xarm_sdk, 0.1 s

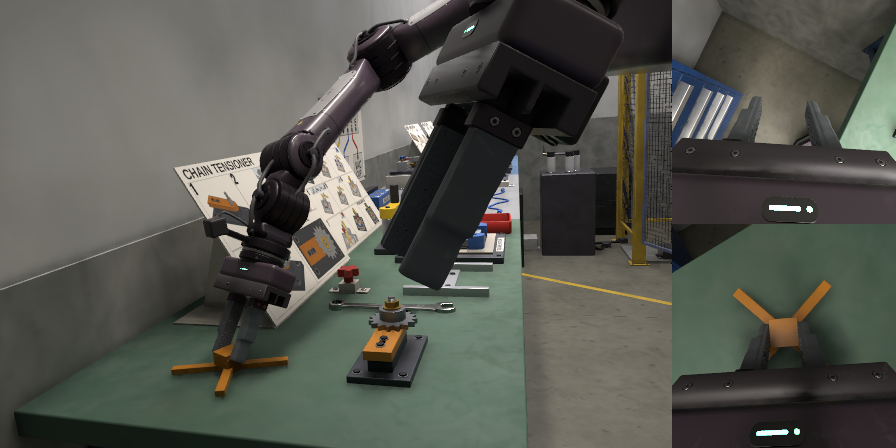R 585 -81 28, 39 36 -84, 67 -74 0, 29. L 413 351 252, 50 0 -87, 0 -100 0, 48. Base. Camera 468 627 319, -5 -98 -18, -99 7 -8
right.set_servo_cartesian([584.5, -80.5, 28.4, -179.9, -32.3, 42.4])
right.set_gripper_position(228)
left.set_servo_cartesian([412.6, 351.3, 252.2, 179.8, -29.7, 0.0])
left.set_gripper_position(371)
base.move(0.0, 0.0, 0.0)

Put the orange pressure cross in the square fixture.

right.set_servo_cartesian([583.9, -80.5, 52.5, -179.9, -32.5, 42.4])
right.set_gripper_position(122)
left.set_servo_cartesian([412.5, 351.2, 252.4, 179.8, -29.7, 0.0])
base.move(-0.1, 0.1, 0.0)
